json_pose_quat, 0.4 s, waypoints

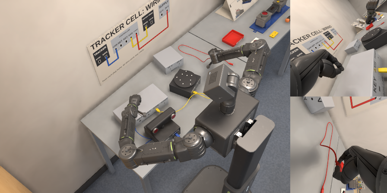R 488 -555 107, -9 -52 -85, 93 -35 11, 2, tips 14 28 90, 15 48 92, 5 38 52, -9 36 47, -18 35 42. L 588 83 177, 27 -38 -88, -50 73 -47, 0, tips 8 -40 102, 18 -38 104, 5 -37 57, -9 -35 50, -18 -34 46. Base. Camera -310 726 1663, 48 -37 -79, -71 -69 -11
{"right": {"position": [0.488, -0.555, 0.107], "rotation": [0.197, 0.798, 0.536, -0.191], "gripper": 0.002, "thumb": [0.014, 0.028, 0.090], "index": [0.015, 0.048, 0.092], "middle": [0.005, 0.038, 0.052], "ring": [-0.009, 0.036, 0.047], "little": [-0.018, 0.035, 0.042]}, "left": {"position": [0.588, 0.083, 0.177], "rotation": [0.073, -0.289, 0.926, -0.230], "gripper": 0.000, "thumb": [0.008, -0.040, 0.102], "index": [0.018, -0.038, 0.104], "middle": [0.005, -0.037, 0.057], "ring": [-0.009, -0.035, 0.050], "little": [-0.018, -0.034, 0.046]}, "base": [0.000, 0.000, 0.000]}

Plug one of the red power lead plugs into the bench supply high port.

{"right": {"position": [0.533, -0.508, 0.105], "rotation": [0.234, 0.691, 0.670, -0.140], "gripper": 0.000, "thumb": [0.016, 0.038, 0.086], "index": [0.017, 0.039, 0.086], "little": [-0.018, 0.034, 0.043]}, "left": {"thumb": [0.010, -0.038, 0.103], "little": [-0.018, -0.034, 0.045]}}
